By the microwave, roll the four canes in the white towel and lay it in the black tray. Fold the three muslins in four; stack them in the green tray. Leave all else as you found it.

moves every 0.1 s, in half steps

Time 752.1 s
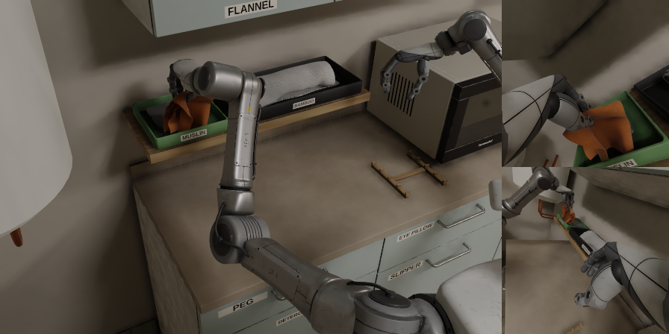C537 R597664549476596484408483536046t513520634i525581635m506582635r489582632e678668492 L458658536471587541549550429000t516463636i526447635m508446637r489447632e494694442

L482512524502502501500t503476492
L481512526502502501500t503476492
L480512523502504501500t503476492
L483512522t503476492
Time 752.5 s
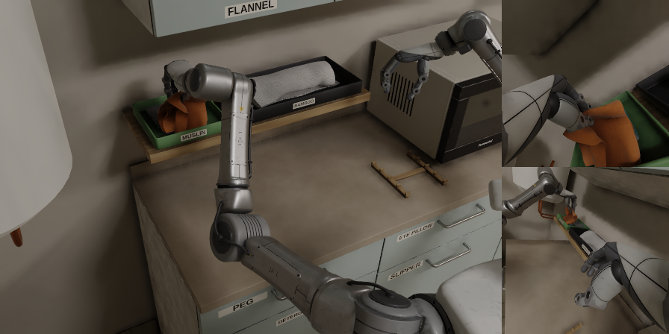C537 R597664549476596484408483536046t513520634i525581635m506582635r489582632e678668492 L453661542472586542548550428000t516463636i526447635m508446637r489447632e494693443

L483512520502502501500t503476492
L485516520498502499500t503476492
L483518520496502499500t503476492
L483520520495504496500t503476492
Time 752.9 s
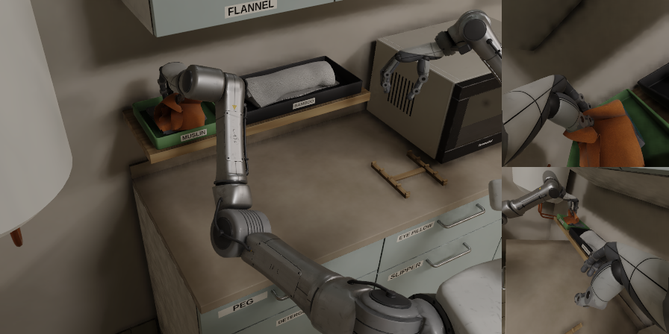C537 R597664549476596484408483536046t513520634i525581635m506582635r489582632e678668492 L450665547474587541547548426000t516463636i526447635m508446637r489447632e494691444

L486520519493504496500t503476492
L486516517493504496500t503476492
L489514513493502496500t503476492
L493510508t503476492
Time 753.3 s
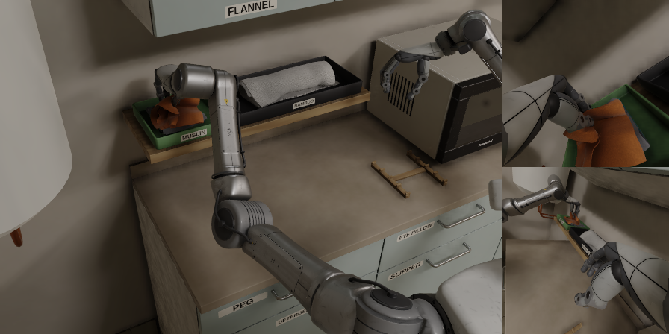C537 R597664549476596484408483536046t513520634i525581635m506582635r489582632e678668492 L447669550478591536547543423000t516463636i526447635m508446637r489447632e495686446

L497506503498500499500t503476492
Lt503476492
Lt503476492
Lt503476492
L503496497t503476492
Lt503476492
Lt503476492
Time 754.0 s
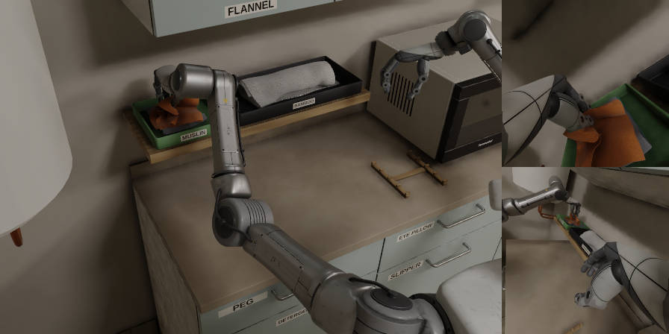C537 R597664549476596484408483536046t513520634i525581635m506582635r489582632e678668492 L446670551478591536547542422000t516463636i526447635m508446637r489447632e496685446

Lt503476492
Lt503476492
Lt503476492
Lt503476492
Lt503476492
Lt503476492
Lt503476492
Lt503476492
Lt503476492
Lt503476492
Lt503476492
Lt503476492
Lt503476492
Lt503476492
Lt503476492
Lt503476492
Lt503476492
Lt503476492
Lt503476492
Lt503476492
Lt503476492
Lt503476492
Lt503476492
Lt503476492
Lt503476492
Lt503476492
Lt503476492
Lt503476492
Lt503476492
Lt503476492
L501500498498502499500t503476492
L500504500497504497500t503476492
L497508501495506496500t503476492
L497512503493506496500t503476492
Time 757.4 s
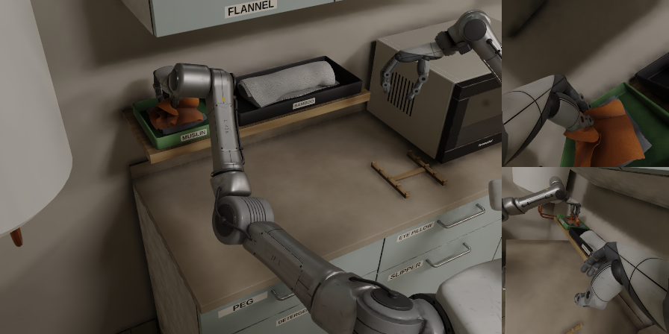C537 R597664549476596484408483536046t513520634i525581635m506582635r489582632e678668492 L446671551480591535546540421000t516463636i526447635m508446637r489447632e496683446

L494512504491506495500t503476492
L496510505493508496500t503476492
L497504503496508499500t503479493i496509496m499506496r500500499
L499500504500506500500t502484496i497505498m499504497r500499499
